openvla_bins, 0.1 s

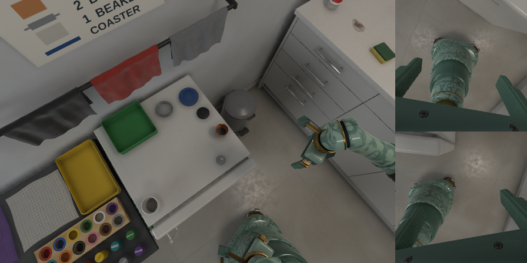R 368 71 722, -1 31 95, 60 -76 25, 110. L 140 364 621, -1 31 95, 60 -76 25, 110. Base. Camera 1795, 0 -31 -95

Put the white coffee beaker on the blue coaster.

128 128 128 128 128 128 255 128 128 128 128 128 128 255 138 130 125
